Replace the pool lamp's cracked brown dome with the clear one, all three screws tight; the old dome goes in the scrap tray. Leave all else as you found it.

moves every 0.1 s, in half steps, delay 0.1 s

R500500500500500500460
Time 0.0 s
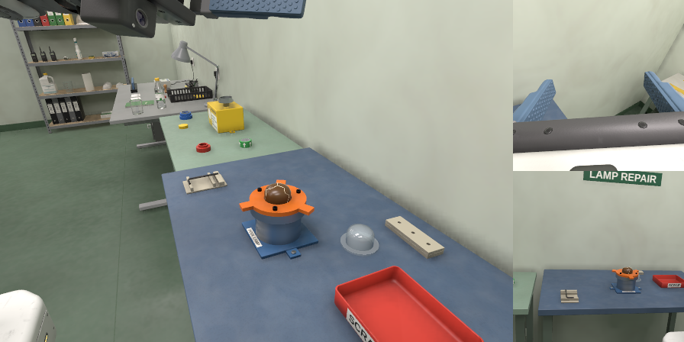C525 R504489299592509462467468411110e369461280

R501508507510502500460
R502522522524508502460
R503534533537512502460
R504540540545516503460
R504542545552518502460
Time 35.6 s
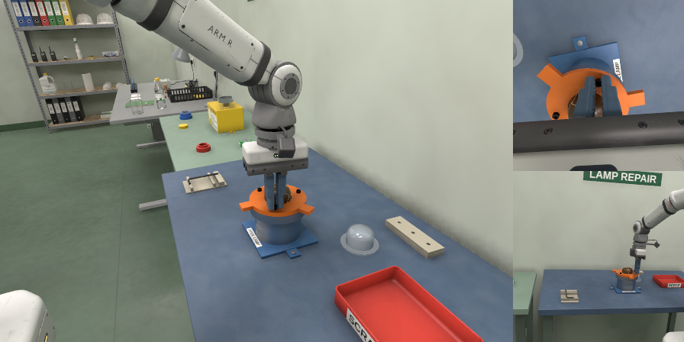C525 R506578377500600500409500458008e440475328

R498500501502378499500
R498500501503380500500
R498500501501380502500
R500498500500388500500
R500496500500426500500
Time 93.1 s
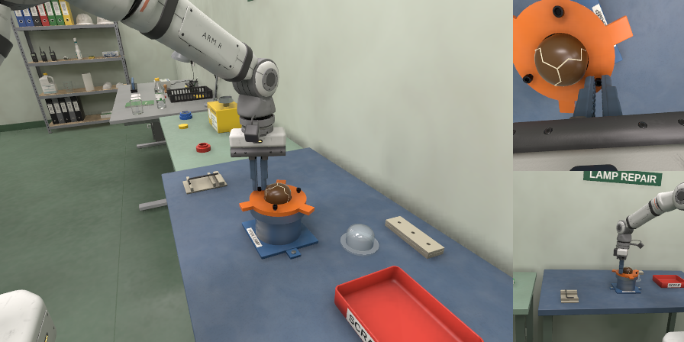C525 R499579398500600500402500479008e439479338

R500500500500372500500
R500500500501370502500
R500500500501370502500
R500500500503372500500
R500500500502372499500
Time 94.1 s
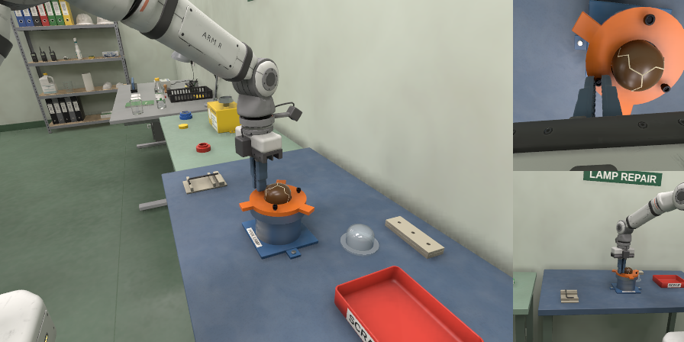C525 R499579398500600500553500415008e439479338

hold
R500500500500500500510
R500500500500500500507
hold
hold
R500500500500510500500
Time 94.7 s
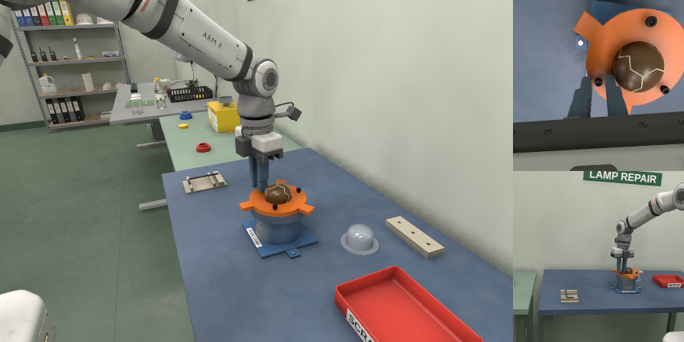C525 R499579398500600500553500415015e439479338

R500500500500550500500
R500500500500596500500
R500498500500622500500
R500498500500628500500
R500500500500630500500
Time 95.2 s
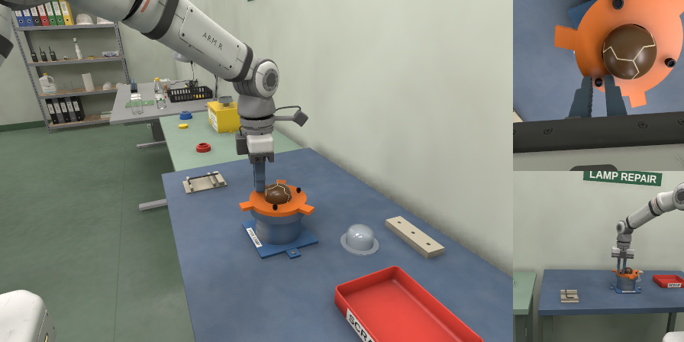C525 R499579398500600500491500400015e439479338

R500500500498630501500
R500500500498628501500
R500500500497628500500
R499500498497628500500
R500500500500630500500
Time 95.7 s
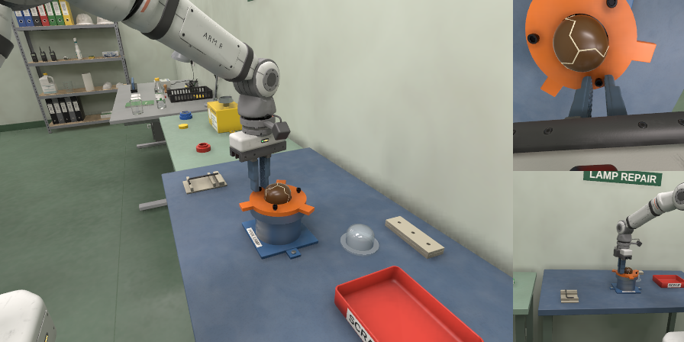C525 R499579398500600500406500465015e439479338

R500500500500630500500
R500498500500630500500
R500498500498628501500
R500500500498628501500
R500500500498628501500
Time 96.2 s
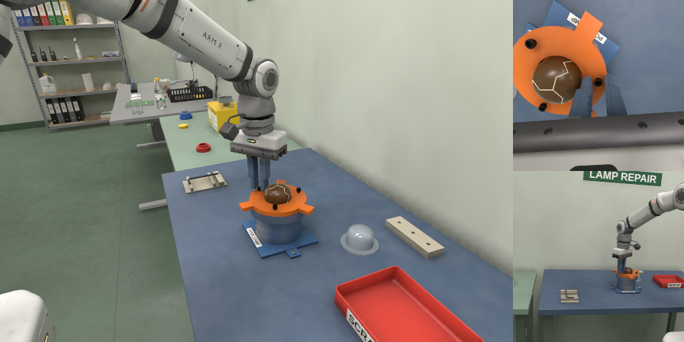C525 R499579398500600500428500569015e439479338

R500500500499630498500
R499498498499630498500
R499500498500628500500
R500500500500628500500
R500500500498628501500
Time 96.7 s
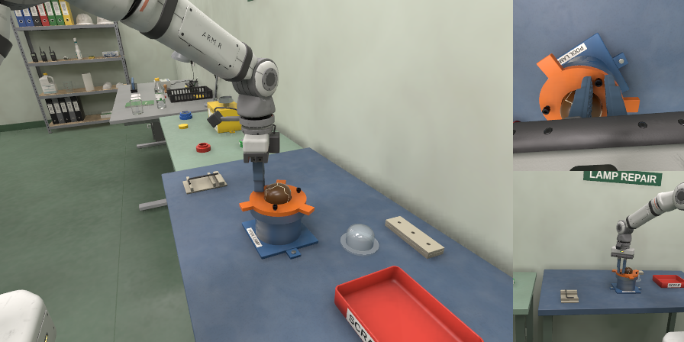C525 R499579398500600500531500595015e439479338

R500500500498630501500
R500500500500630500500
R500498500499630498500
R500498500499628498500
R500500500500628500500
